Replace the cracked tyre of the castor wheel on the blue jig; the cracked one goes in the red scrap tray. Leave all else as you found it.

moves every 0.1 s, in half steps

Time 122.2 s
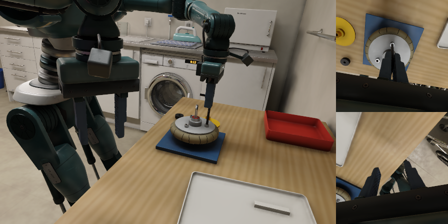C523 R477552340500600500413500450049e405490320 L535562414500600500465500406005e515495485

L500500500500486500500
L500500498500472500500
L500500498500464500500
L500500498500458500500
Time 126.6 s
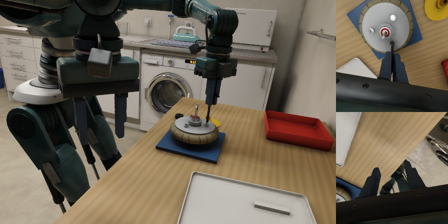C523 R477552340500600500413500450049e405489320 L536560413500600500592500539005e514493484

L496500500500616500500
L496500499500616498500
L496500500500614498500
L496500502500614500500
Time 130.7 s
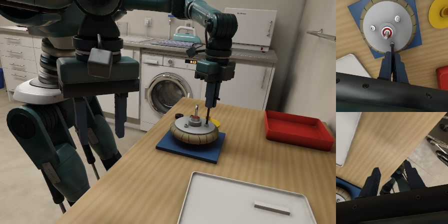C523 R477552340500600500413500450049e405489320 L536562413500600500579500561005e514494484

L502500504502384502500
L500500504502384502500
L500500504500384500500
L500500504500384500500
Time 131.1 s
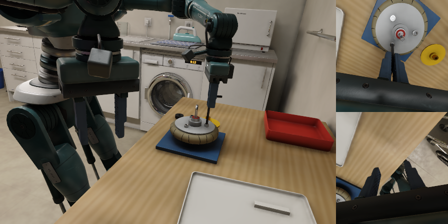C523 R477552340500600500413500450049e405489320 L537562414500600500504500600005e514493484

L499500504500384502500
L499500504500384502500e502488502
L498498502502384502500
L496498502502388502500
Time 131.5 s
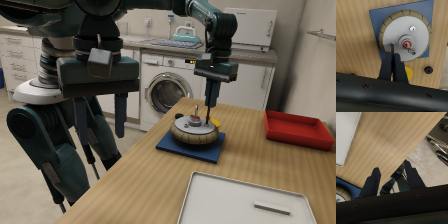C523 R477552340500600500413500450049e405489320 L536562415500600500419500559005e515491485

L496500502500406500500
L498498502500432500500
L500492500500466502500
L500488500500498502500
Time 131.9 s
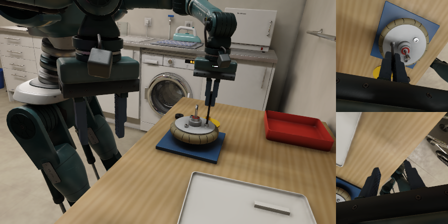C523 R477552340500600500413500450049e405489320 L536561415500600500402500522005e515490485

L500488500500526500500
L502492500500548500500
L502496498500578500500
L502500498500602498500
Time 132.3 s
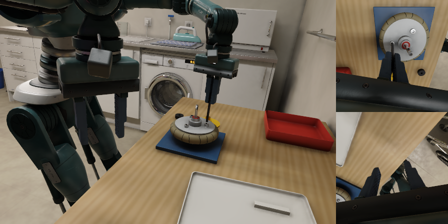C523 R477552340500600500413500450049e405489320 L536559415500600500422500563005e515490485

L502502498498612498500
L504500498498616500500
L503500496500616500500
L500500496500614498500
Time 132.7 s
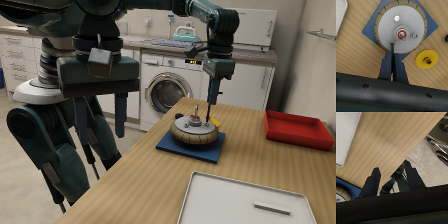C523 R477552340500600500413500450049e405489320 L537560414500600500498500600005e514492484

L498500496498614498500
L498500496498616500500
L498500496500616500500
L498500496500614498500
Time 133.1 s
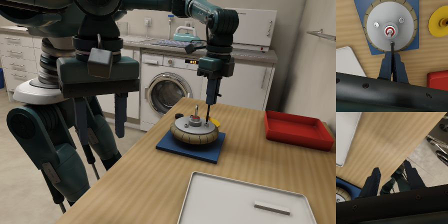C523 R477552340500600500413500450049e405489320 L536560413500600500575500566005e514493484

L498500498498614498500
L496500499498616500500
L496500500500616500500
L496500500500614498500
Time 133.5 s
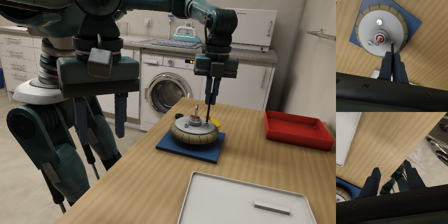C523 R477552340500600500413500450049e405489320 L535560413500600500600500495005e514494484

L496500500500614498500
L496500502500614500500
L498500502500616500500
L499500504498616500500
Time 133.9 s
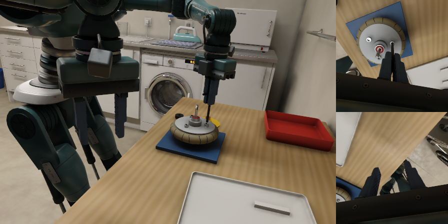C523 R477552340500600500413500450049e405489320 L535560413500600500552500415005e515494484

L499500504498616500500
L500500504500614498500
L500500504500614498500
L500498504500612500500
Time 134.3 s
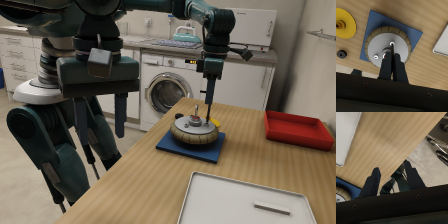C523 R477552340500600500413500450049e405489320 L535560414500600500469500405005e515494486

L500498502500594500500
L500500502500570500500
L500500500500542500500
L500500500500518500500
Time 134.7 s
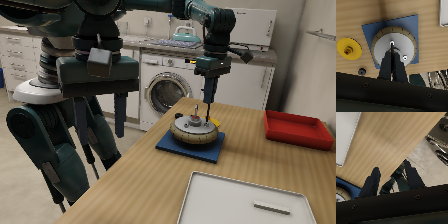C523 R477552340500600500413500450049e405489320 L535559415500600500430500428005e515495486

hold
hold
L502502500
L502506500
L500510500
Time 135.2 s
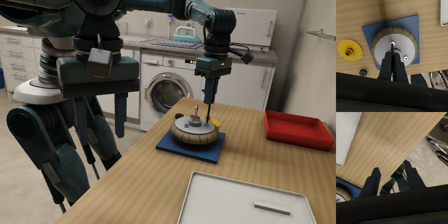C523 R477552340500600500413500450049e405489320 L535560415500600500430500429005e515495486

L500512500
hold
hold
L500500500
hold
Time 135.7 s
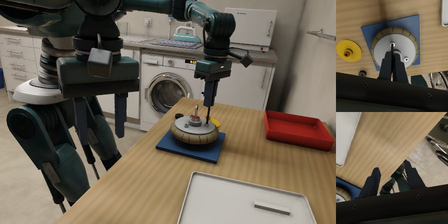C523 R477552340500600500413500450049e405489320 L535562415500600500430500429005e515496486

L500500500500496500500
L500500500500474500500
L498500500500446500500
L498500498500416500500
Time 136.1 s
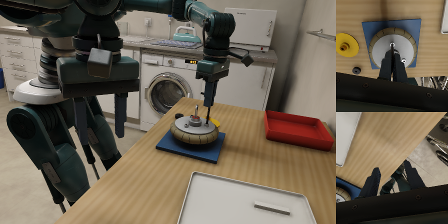C523 R477552340500600500413500450049e405489320 L535562414500600500446500416005e515496486

L500500498500396500500
L500500496502388502500
L500500496502384502500
L500500498500384500500
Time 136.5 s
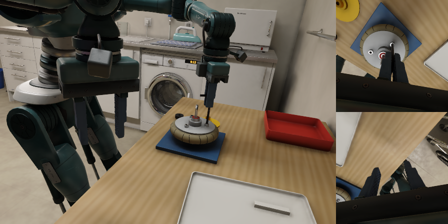C523 R477552340500600500413500450049e405489320 L535562414500600500514500401005e515496485

L502500498500384500500e500494496
L502500498500384502500
L504500498500384502500
L504500500500384502500
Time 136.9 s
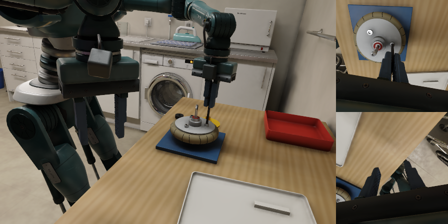C523 R477552340500600500413500450049e405490320 L535562413500600500590500457005e514495484

L504500500502384502500
L502500500502386500500
L502500502502384500500
L502500502500384502500
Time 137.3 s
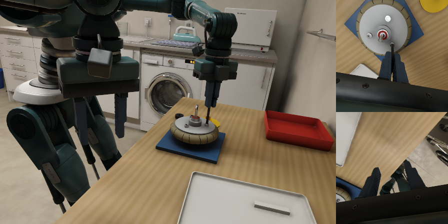C523 R477552340500600500413500450049e405490320 L536562413500600500591500542005e514495484

L502500504500384502500
L502500504502386502500
L500500504502384502500
L500500504502384500500
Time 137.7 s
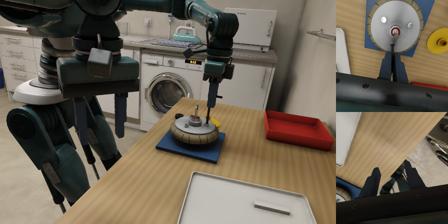C523 R477552340500600500413500450049e405490320 L537562414500600500525500597005e514494484

L499500504500386500500
L499500504500386502500
L499500504500384502500e502488500
L496500502500382502500
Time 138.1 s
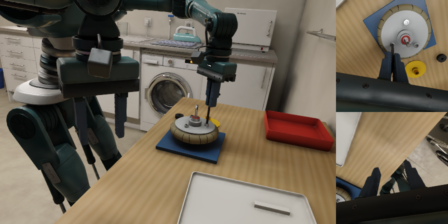C523 R477552340500600500413500450049e405490320 L536562415500600500443500582005e515493485

L496500502500386502500
L498500502500408502500
L498498500500432502500
L498492500500464502500
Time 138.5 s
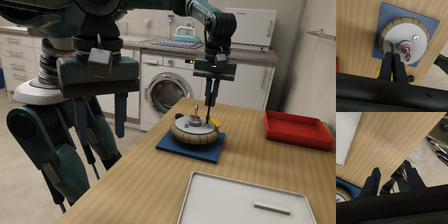C523 R477552340500600500413500450049e405490320 L536562415500600500403500525005e515491485

L500488500500498500500
L500488500500526500500
L502492500500548500500
L504496498500578498500
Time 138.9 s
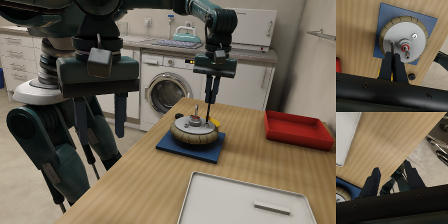C523 R477551340500600500413500450049e405490320 L536559415500600500408500540005e515490486

L504500498500602498500
L502500498500614500500
L501500496500616500500
L501500496498614498500
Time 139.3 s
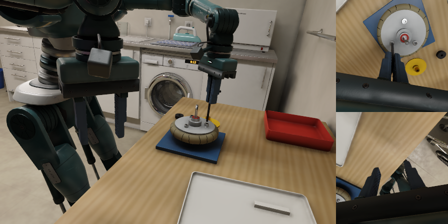C523 R477552340500600500413500450049e405490320 L537559414500600500466499594005e515492484

L500500496498616498500
L500500498500616498500
L500500496500614500500
L498500496500614500500
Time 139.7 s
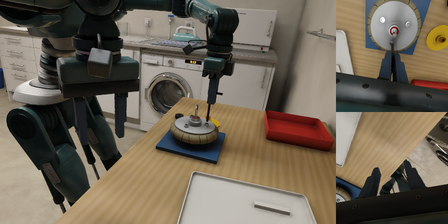C523 R477552340500600500413500450049e405490320 L537559414500600500550500587005e514493484

L496500497500616500500
L496500499498616500500
L498500498498616498500
L498500500498614498500
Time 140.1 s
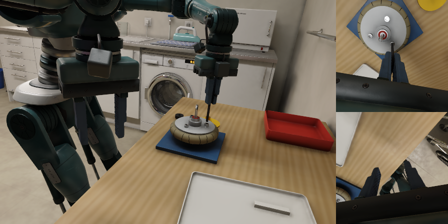C523 R477552340500600500413500450049e405490320 L536559413500600500596500527005e514494484

L496500500500614500500
L496500500500614500500
L496500500500614500500
L496500502500616498500
